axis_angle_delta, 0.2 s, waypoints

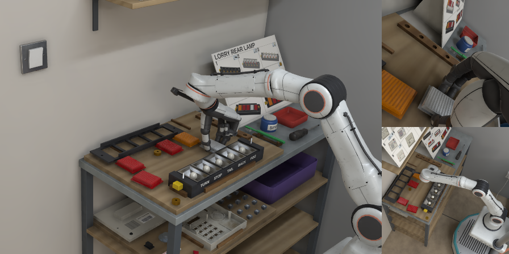R 712 -43 44, 1 -2 -100, 11 -99 3, 47, tips 22 32 176, 33 100 178, 9 100 178, -14 58 85, -30 57 77. Camera -462 1258 969, 63 -63 -45, -68 -73 7

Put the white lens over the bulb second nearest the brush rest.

position: -0.9 0.3 3.5; rotation: 0.87 -0.12 -0.48 0.8; gripper: 3.3; thumb: 0.1 0.5 -0.1; index: 0.0 -0.3 0.0; middle: 0.0 -0.2 -0.1; ring: 0.0 0.2 -0.3; little: 0.0 0.1 -0.2
